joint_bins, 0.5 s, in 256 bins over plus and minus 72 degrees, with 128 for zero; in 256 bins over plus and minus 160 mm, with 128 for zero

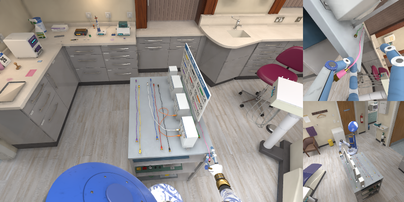R joints 68 32 32 128 89 58 -97, 527 -84 910, 78 59 -23, 61 -61 50, 46, tips 0 -8 147, 66 38 147, -8 4 147. Torso joints 410. Base. Camera -52 63 1968, 55 35 -75, 55 -84 2

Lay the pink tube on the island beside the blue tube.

128 128 128 128 128 128 128 31 128 128 128 104 113 131 128 128 128 128 128 128 128
